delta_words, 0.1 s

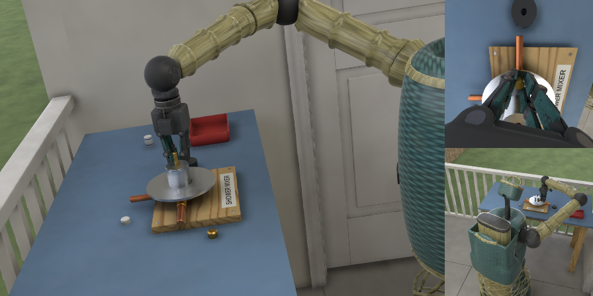R -201 616 1385, 0 100 0, 97 0 -25, 17. Base. Camera 702, -6 39 92, 99 15 0

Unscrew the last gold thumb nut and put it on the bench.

R up 3 near 1 ccw 27 close 17 B500500500
